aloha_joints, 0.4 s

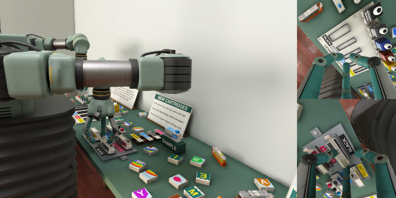R joints 92 27 -98 137 -125 101 139, 314 -84 50, 0 0 -100, -50 87 0, 46, tips 0 -32 146, 26 15 146, -27 16 146. L joints 101 73 -93 118 -123 117 5, 396 383 129, 0 0 -100, 100 -2 0, 17, tips 0 16 147, 14 -8 147, -14 -9 146. Torso joints 266. Base. Camera 42 -746 390, 56 79 -26, 82 -56 5
[1.767, 1.269, -1.615, 2.051, -2.146, 2.050, 0.082, 0.12, 0.000, 0.016, 0.147, 0.014, -0.008, 0.147, -0.014, -0.009, 0.146, 1.609, 0.467, -1.709, 2.398, -2.188, 1.761, 2.434, 0.33, 0.000, -0.032, 0.146, 0.026, 0.015, 0.146, -0.027, 0.016, 0.146, 0.266, 0.000, 0.000, 0.000]

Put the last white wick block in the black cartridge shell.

[1.767, 1.269, -1.615, 2.052, -2.146, 2.050, 0.082, 0.12, 0.000, 0.016, 0.147, 0.014, -0.009, 0.146, -0.014, -0.009, 0.146, 1.618, 0.470, -1.698, 2.399, -2.173, 1.765, 2.428, 0.20, 0.000, -0.029, 0.145, 0.023, 0.014, 0.145, -0.023, 0.014, 0.145, 0.266, 0.000, 0.000, 0.000]
